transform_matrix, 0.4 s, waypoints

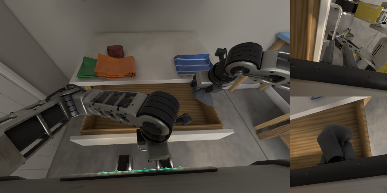R 391 -250 840, 36 -1 -93, -2 -100 0, 22. L 179 -30 812, -8 1 -100, -99 -7 8, 21. Base. Head -3 54. Camera 113 -4 1187, 58 -3 -81, -5 -100 0
right matrix: 0.934 -0.024 0.357 0.391 -0.021 -1.000 -0.013 -0.250 0.357 0.004 -0.934 0.840; gripper: 0.022
left matrix: 0.064 -0.995 -0.078 0.179 -0.998 -0.065 0.011 -0.030 -0.016 0.077 -0.997 0.812; gripper: 0.021
base: 0.000 0.000 0.000
head: -0.051 0.950

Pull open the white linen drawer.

right matrix: 0.927 -0.024 0.373 0.392 -0.021 -1.000 -0.014 -0.250 0.374 0.005 -0.928 0.833; gripper: 0.017
left matrix: 0.154 -0.986 -0.067 0.200 -0.988 -0.154 0.004 -0.025 -0.014 0.066 -0.998 0.819; gripper: 0.047
head: -0.052 0.949
